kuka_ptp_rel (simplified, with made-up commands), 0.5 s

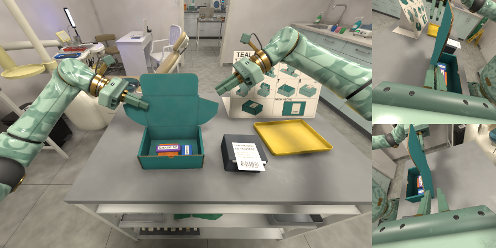R joints 100 36 -76 68 -78 92 -86, 604 -115 1061, -6 78 -62, 100 3 -6, 16. L joints 67 37 -34 85 -101 99 -80, 565 138 1028, 0 -88 -47, -100 -2 5, 3. Torso joints 254. Base. Head 0 43. Camera 185 0 1293, 73 0 -68, 0 -100 0

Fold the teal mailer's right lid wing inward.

R: PTP_REL {A1 -4.57, A2 -1.56, A3 -0.09, A4 0.48, A5 -0.33, A6 -4.91, A7 0.25}
L: GRIP(3.2)
